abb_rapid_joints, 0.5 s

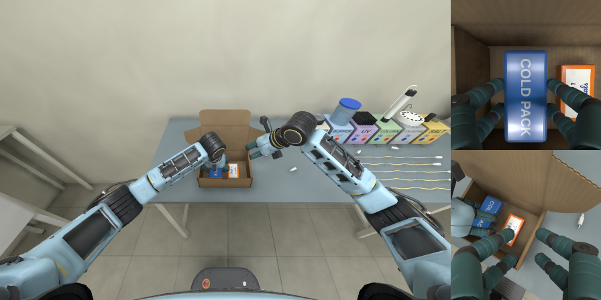R joints 42 39 -40 115 53 -85 117, 517 -116 183, 41 31 -85, 45 -89 -11, 25, tips 19 -21 130, 19 20 130, -19 20 130, -19 -20 130. L joints 47 14 -59 86 32 -91 144, 531 41 56, 29 1 -96, -1 -100 -1, 51, tips 19 33 131, 19 -34 131, -19 -34 131, -19 33 131. Torso joints 819. Base. Head 0 48. Camera 133 -1 617, 67 0 -74, 0 -100 0
T_ROB_R: MoveAbsJ [41.7,39.1,-40.4,115.5,52.6,-85.2,116.7], vmax, fine, tool0;
T_ROB_R: g_MoveTo 24.7;
T_ROB_R: Set_thumb [18.6,-21.3,130.4];
T_ROB_R: Set_index [18.6,19.6,130.1];
T_ROB_R: Set_middle [-18.6,19.6,130.1];
T_ROB_R: Set_ring [-18.6,-19.6,130.0];
T_ROB_L: MoveAbsJ [46.6,13.9,-58.8,85.9,32.0,-91.4,143.6], vmax, fine, tool0;
T_ROB_L: g_MoveTo 50.6;
T_ROB_L: Set_thumb [18.6,32.9,130.7];
T_ROB_L: Set_index [18.6,-33.9,130.8];
T_ROB_L: Set_middle [-18.6,-33.6,130.9];
T_ROB_L: Set_ring [-18.6,33.3,130.8];
Set_torso [819.1];
Set_base [0.0,0.0,0.0];
Set_head [0.0,47.9];

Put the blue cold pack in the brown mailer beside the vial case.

T_ROB_R: MoveAbsJ [39.7,46.2,-28.8,108.8,77.5,-76.3,82.0], vmax, fine, tool0;
T_ROB_R: g_MoveTo 26.0;
T_ROB_R: Set_thumb [18.6,-21.1,131.8];
T_ROB_R: Set_index [18.6,21.6,131.1];
T_ROB_R: Set_middle [-18.6,20.6,131.1];
T_ROB_R: Set_ring [-18.6,-21.6,131.0];
T_ROB_L: MoveAbsJ [44.6,13.4,-59.7,82.7,30.7,-87.6,143.0], vmax, fine, tool0;
T_ROB_L: g_MoveTo 36.5;
T_ROB_L: Set_thumb [18.6,29.9,130.7];
T_ROB_L: Set_index [18.6,-28.9,130.8];
T_ROB_L: Set_middle [-18.6,-28.6,130.9];
T_ROB_L: Set_ring [-18.6,29.3,130.9];
Set_base [0.0,-0.1,0.0];
Set_head [-0.1,47.9];
